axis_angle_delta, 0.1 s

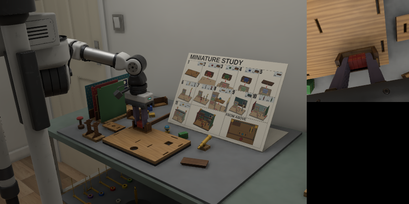R 594 33 59, 0 0 -100, -1 100 0, 31. Base. Camera -173 -848 543, 65 68 -33, 71 -70 -7

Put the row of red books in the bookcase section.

position: 0.0 0.0 -0.5; gripper: 0.0
base: 0.0 0.0 0.0
